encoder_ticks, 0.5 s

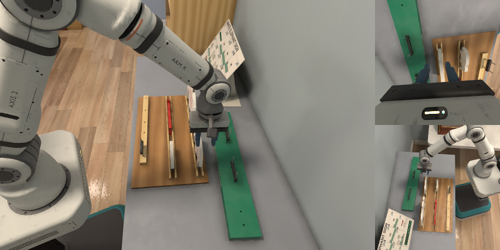R joints 9 27 107 0 46 -78, 560 -81 179, 1 0 -100, -93 37 0, 40. Torso joints 521. Base. Camera 303 -446 732, 31 60 -73, 90 -43 3
2153,2351,3270,2049,2568,1163,40,521,0,0,2048

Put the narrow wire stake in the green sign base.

2054,2252,3484,2052,2457,1247,40,521,0,0,2048
